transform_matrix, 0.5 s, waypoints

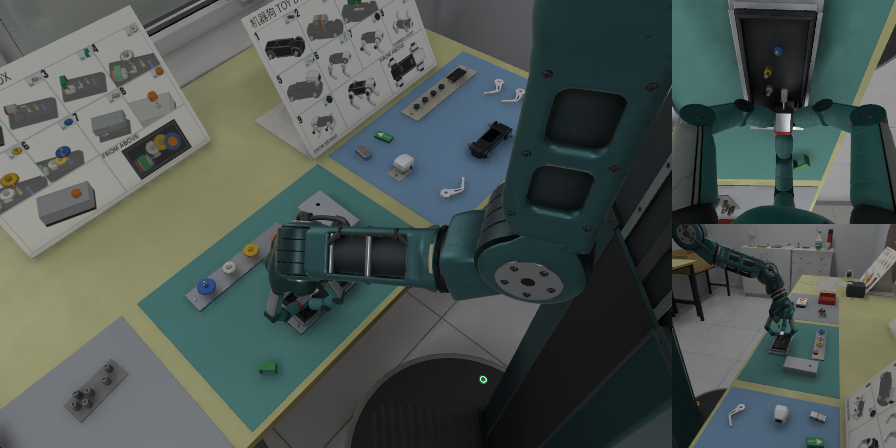R 303 -127 27, 5 5 -100, -31 95 3, 20, tips 0 -20 137, 17 10 137, -14 8 135. Base. Camera 197 265 745, 6 -61 -79, -100 -1 -7
matrix: -0.949 -0.312 0.048 0.303 -0.310 0.950 0.048 -0.127 -0.061 0.031 -0.998 0.027; gripper: 0.020; thumb: 0.000 -0.020 0.137; index: 0.017 0.010 0.137; middle: -0.014 0.008 0.135
base: 0.000 0.000 0.000

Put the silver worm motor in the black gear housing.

matrix: -0.948 -0.319 -0.019 0.300 -0.319 0.948 -0.017 -0.129 0.023 -0.010 -1.000 0.020; gripper: 0.005; thumb: 0.000 -0.016 0.135; index: 0.014 0.007 0.135; middle: -0.014 0.007 0.135
